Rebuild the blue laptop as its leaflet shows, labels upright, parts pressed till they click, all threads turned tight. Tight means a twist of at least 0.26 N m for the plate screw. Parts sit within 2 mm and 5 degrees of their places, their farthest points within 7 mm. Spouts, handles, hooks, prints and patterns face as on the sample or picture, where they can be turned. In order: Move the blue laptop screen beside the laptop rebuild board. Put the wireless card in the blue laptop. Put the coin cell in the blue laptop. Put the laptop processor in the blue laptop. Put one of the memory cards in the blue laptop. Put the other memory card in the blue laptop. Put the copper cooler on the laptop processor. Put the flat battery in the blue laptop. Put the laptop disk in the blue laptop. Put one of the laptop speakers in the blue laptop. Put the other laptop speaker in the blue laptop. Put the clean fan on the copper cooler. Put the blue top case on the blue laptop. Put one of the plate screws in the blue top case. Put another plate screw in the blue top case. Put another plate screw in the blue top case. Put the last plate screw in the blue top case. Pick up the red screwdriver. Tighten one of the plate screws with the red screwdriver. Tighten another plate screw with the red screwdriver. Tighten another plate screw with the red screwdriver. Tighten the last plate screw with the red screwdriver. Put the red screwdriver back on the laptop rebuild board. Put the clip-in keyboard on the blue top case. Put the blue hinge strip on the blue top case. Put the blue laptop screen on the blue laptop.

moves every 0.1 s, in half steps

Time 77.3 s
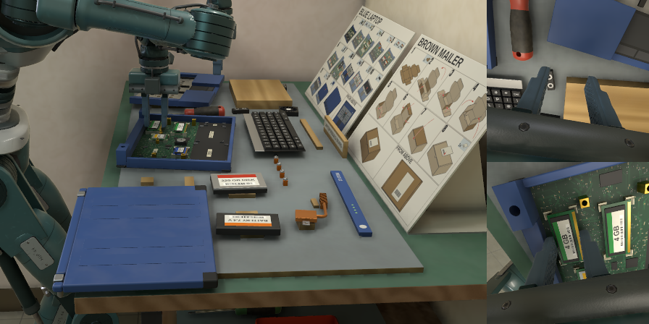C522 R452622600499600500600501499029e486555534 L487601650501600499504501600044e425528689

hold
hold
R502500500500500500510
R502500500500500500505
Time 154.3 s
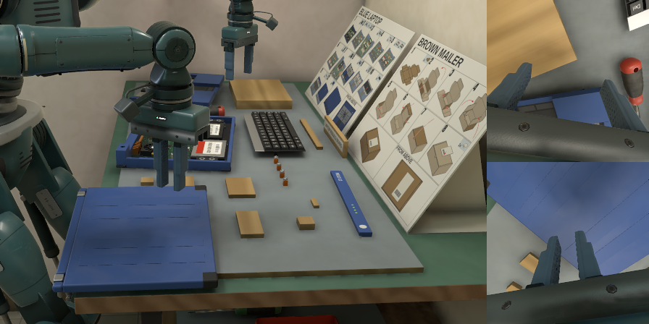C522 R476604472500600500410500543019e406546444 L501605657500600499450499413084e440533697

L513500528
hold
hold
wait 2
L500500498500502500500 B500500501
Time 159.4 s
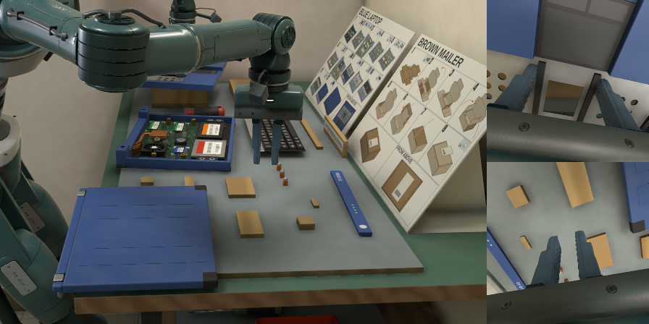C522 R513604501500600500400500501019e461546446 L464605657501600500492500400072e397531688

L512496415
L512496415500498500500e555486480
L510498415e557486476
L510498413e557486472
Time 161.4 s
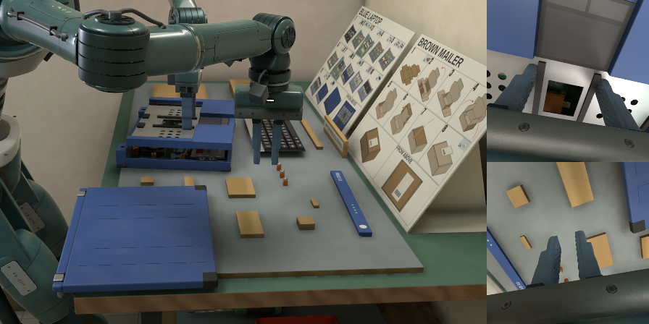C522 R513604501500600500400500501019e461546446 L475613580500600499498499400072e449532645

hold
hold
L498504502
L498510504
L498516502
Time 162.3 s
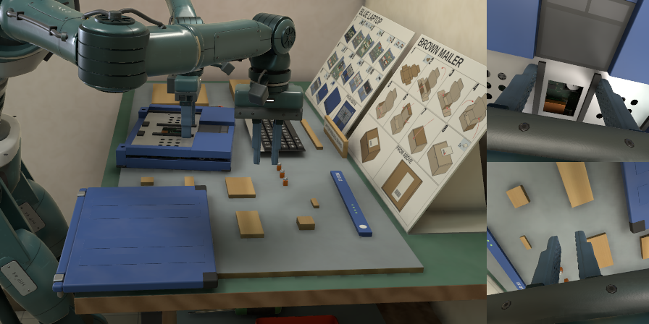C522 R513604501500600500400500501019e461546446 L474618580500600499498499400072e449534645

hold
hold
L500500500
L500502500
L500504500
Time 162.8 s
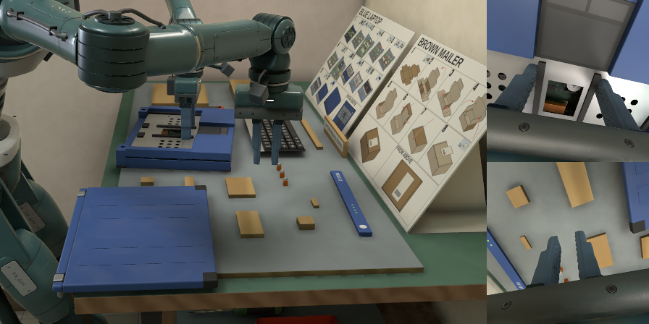C522 R513604501500600500400500501019e461546446 L474619580500600499498499400072e449535645

L500504500
L500506500
L500510500
L500514500
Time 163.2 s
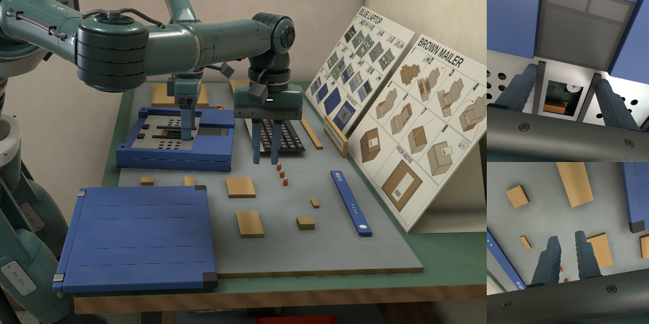C522 R513604501500600500400500501019e461546446 L474619580500600499498499400072e450535645

L500520500
L500524500
L500530500
hold
hold
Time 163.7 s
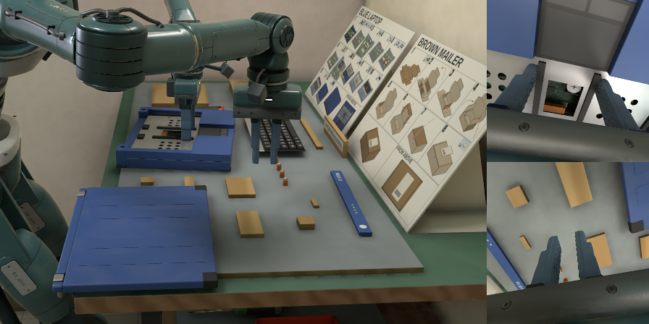C522 R512603501500600500400500501019e461546446 L474620580501600499498499400072e450536645

L500518500
L500506500
L500500500
L500496500
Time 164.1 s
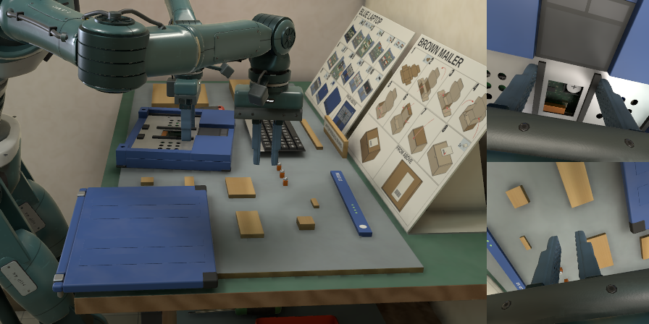C522 R513604501500600500400500501019e461546446 L474620580501600499498499400072e449535645

L500494498
hold
hold
R502502520 L500498498500500500510
R505504543 L500500498500500500508
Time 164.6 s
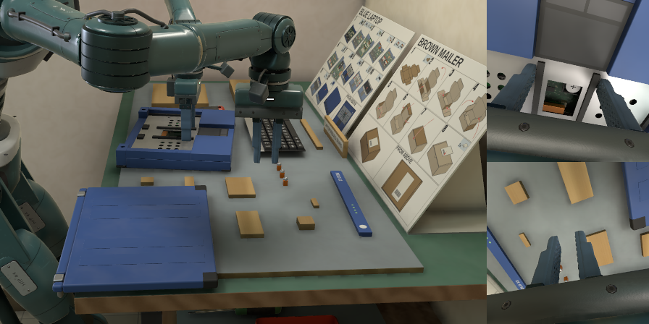C522 R513604504500600500400500501019e462546447 L474619580501600499498499400080e449535645

R511506568
R513508586 L500498502
R513510596 L498478502
R515510598 L500456504500500500460
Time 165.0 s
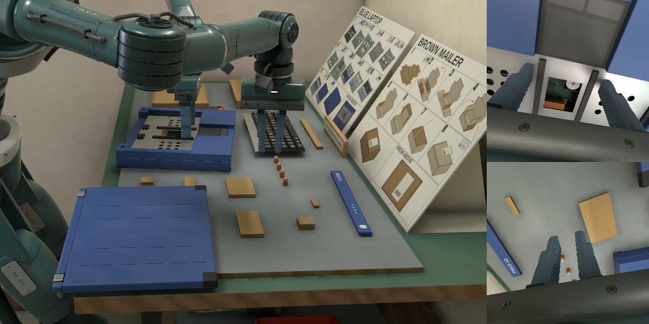C522 R516606522500600500400500501019e471548458 L474616580501600499498499400075e449534645

R515508598 L500438522500498500460
R513508598 L501432544500496502468
R513508598 L502452573500496502500
R515510598 L503478595500494500500e452484569
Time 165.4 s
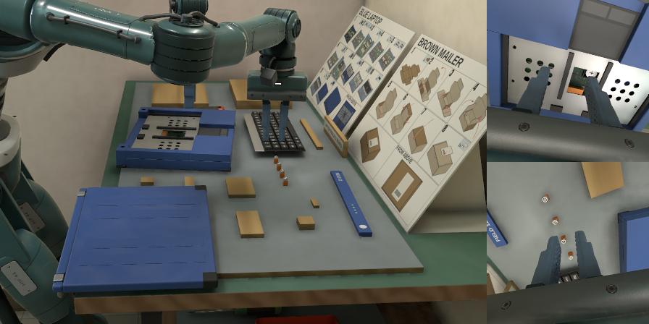C522 R518607543499600500400499501019e480551476 L474605592500600499501499400040e444528654

R514516594 L504494607500494500500e446490570
R511524580 L504498607500494500500
R507534549 L504500607500494500500
R504538519 L504500607502494500500
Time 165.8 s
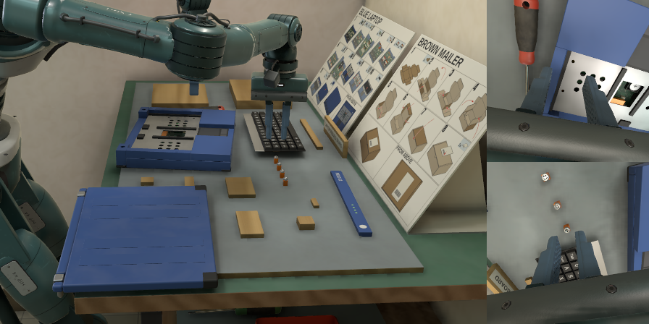C522 R520613557499600500400499501019e484553491 L475604615501600499505499400039e431527669

R502524502 L506498605502494500500
R500508498 L506498605500494500500
L504500607500496500500
L504500607500496500500e446500532
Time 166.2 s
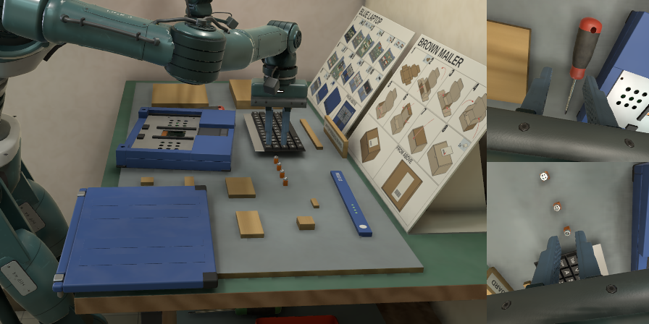C522 R520615557500600500400500501019e484555492 L476604638501600499509499400039e418529679

R500500500 L505498601502496500500
L506496593502496500500
L501500577500496500500
L502500555
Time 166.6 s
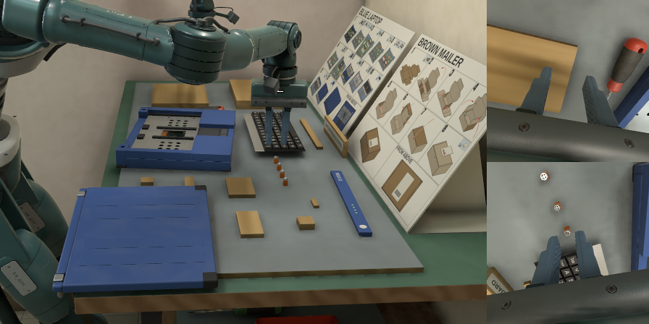C522 R520615557500600500400500501019e484555492 L476604657501600499512499401039e409530684

L501500528
hold
hold
hold
hold
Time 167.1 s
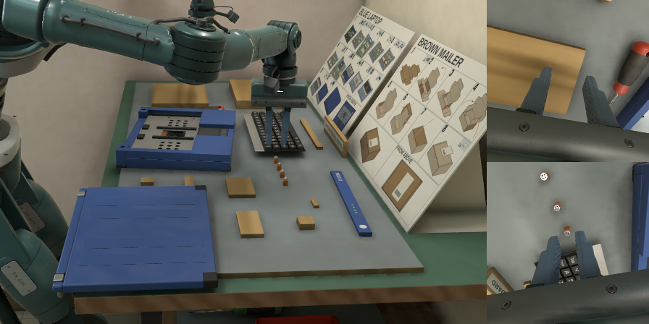C522 R520615557500600500400500501019e484555492 L476604659501600499512499401039e408530684

R502512500500502500500
R502524502
R502532502
R502530502
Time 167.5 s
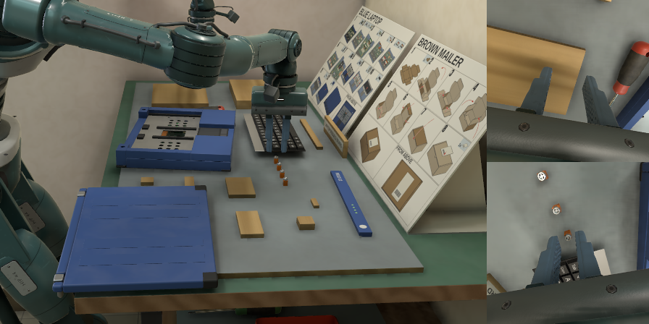C522 R521620557500600500400500502019e483556492 L476604659501600499512499401039e408530684

R500524502
R500516500
R500508500
hold
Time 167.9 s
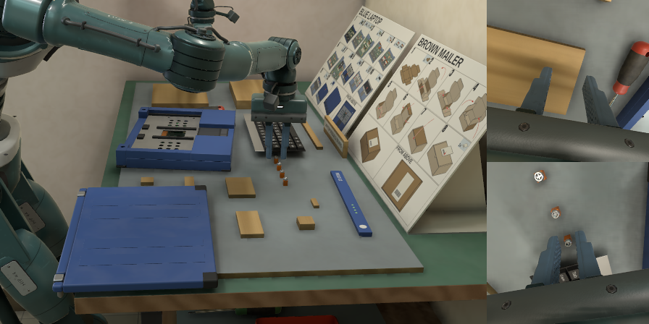C522 R521624557500600500400500502019e483558493 L476604659501600499512499401039e408530684

hold
R500500500500500500481
hold
hold
hold
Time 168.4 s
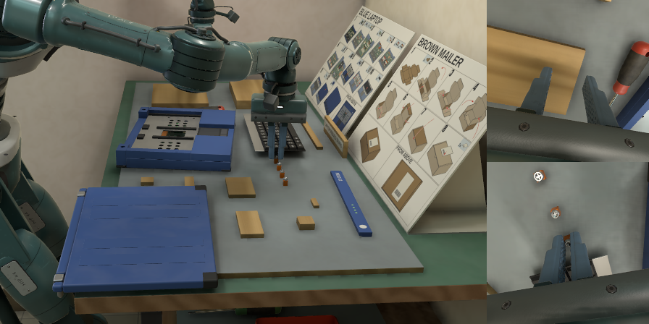C522 R521624557500600500400500502008e483558493 L476604659501600499512499401039e408530684

hold
hold
R500476500
R498452502
R489432513
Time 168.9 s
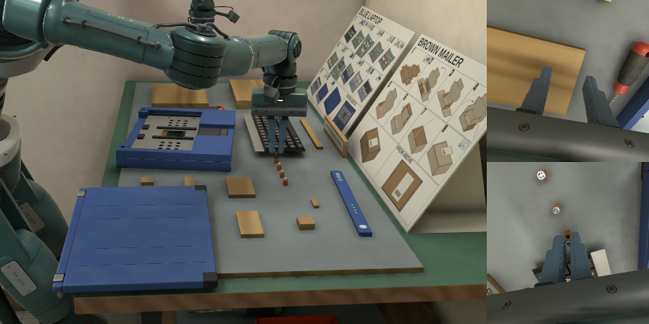C522 R521619557500600500400500502007e483556492 L476604659501600499512499401039e408530684

R475428529
R456448551
R438478570
R431496577
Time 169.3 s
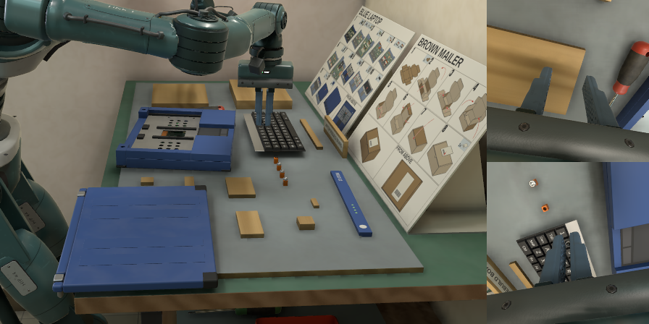C522 R512608567500600500400500502007e485552497 L476604659501600499512499401039e408530684

R429500581
R429500581
R429500579
R429500579
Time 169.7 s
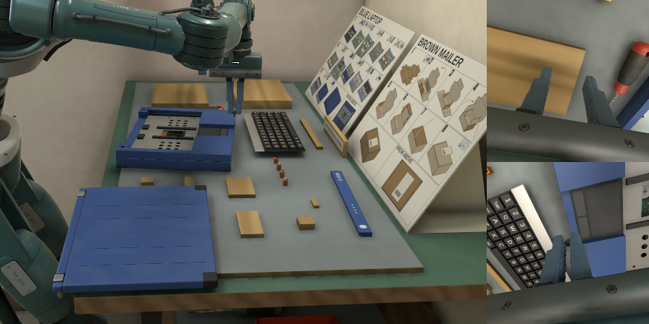C522 R496608584500600500400500502007e484553510 L476604659501600499512499401039e408530684

R429502579
R431502579
R431504577
R438516572
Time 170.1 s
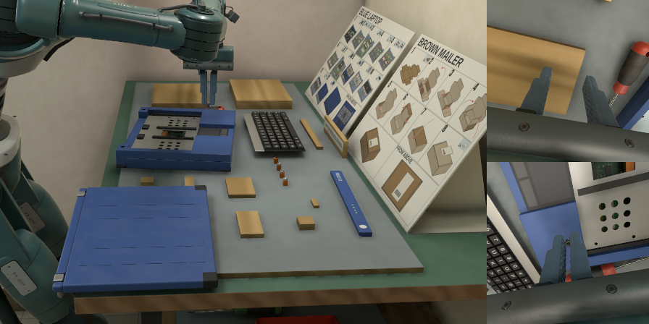C522 R481608601500600500400500502007e481554526 L476604659501600499512499401039e408530684

R447532560
R470542535
R491542511
R500528500
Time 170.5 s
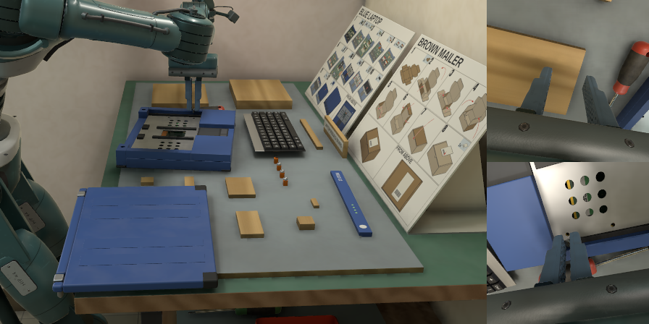C522 R473616609500600500400500502007e477558534 L476604659501600499512499401039e408530684

hold
hold
hold
R500502498502502502500
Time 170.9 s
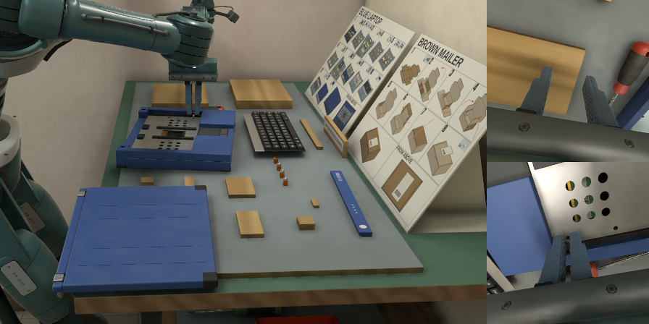C522 R473617609500600500400500502007e477558534 L476604659501600499512499401039e408530684

R500504498
R500506498502500502500
R500506500
R500506500
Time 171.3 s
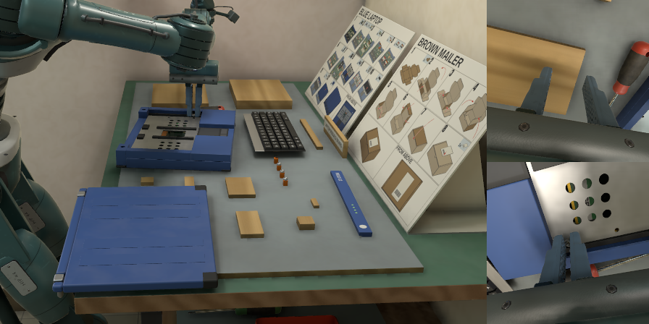C522 R473618609498600501400498502007e477559533 L476604659501600499512499401039e408530684

R500506500
R500506500
hold
hold
R500502500500500500510
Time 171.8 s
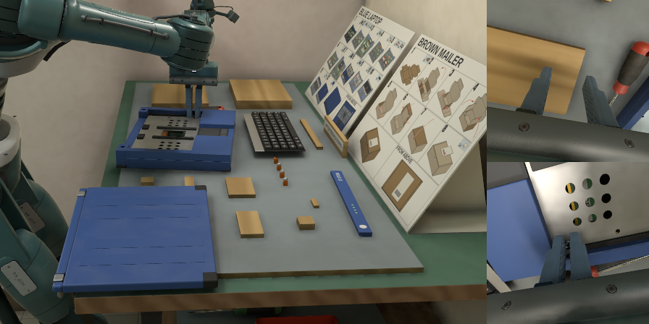C522 R473619609498600501400498502007e477559533 L476604659501600499512499401039e408530684

R500500500500500500508
hold
R500494500
R500476500
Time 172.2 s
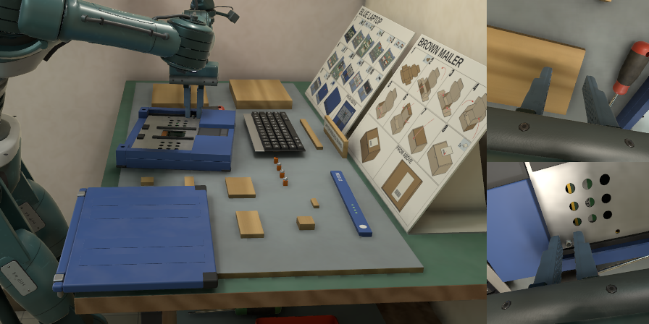C522 R473619609498600501400498502015e477559533 L476604659501600499512499401039e408530684

R505456494500500500504
R523450470
R542458444
R557476426498500500500
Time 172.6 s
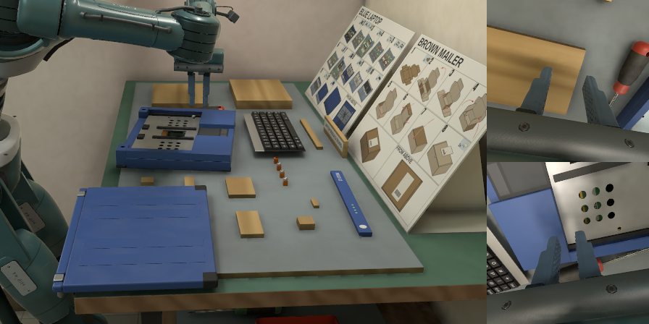C522 R478610603499600501400498502019e480555527 L476604659501600499512499401039e408530684

R561492418
R564498415
R564500415
R564500415
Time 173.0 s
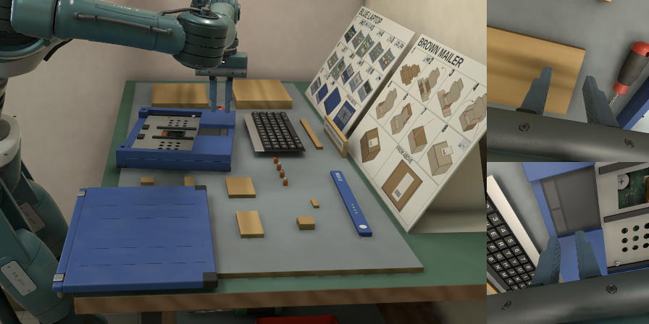C522 R492608585499600501400499502019e484553510 L476604659501600499512499401039e408530684

R566500415
R566500415
R564502415
R564500415
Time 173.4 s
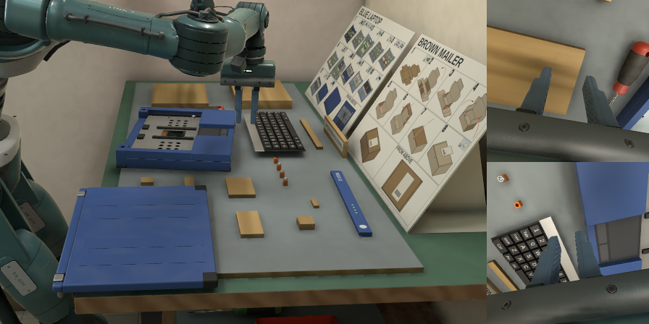C522 R504608569499600501400499502019e484552495 L476604659501600499512499401039e408530684

R564502417
R561508420498500498500
R554516428
R536528452
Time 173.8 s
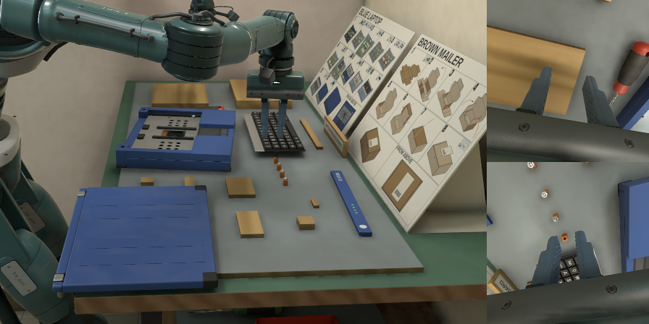C522 R519610550499600500400499502019e483552484 L476604659501600499512499401039e408530684

R514536479
R502528496
hold
hold
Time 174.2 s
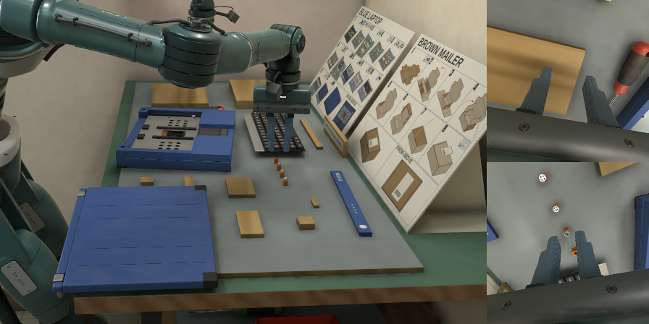C522 R521616547500600500400500502019e482554483 L476604659501600499512499401039e408530684

hold
R502512500
R504524500500498500500
R502530500
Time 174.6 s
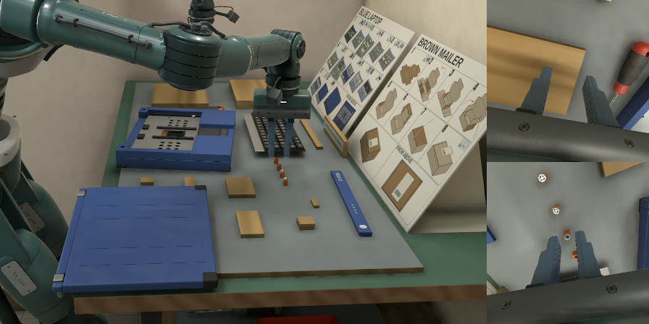C522 R521619547499600500400499501019e482555484 L476604659501600499512499401039e408530684

R502528502
R502524500
R500518500
R500508500
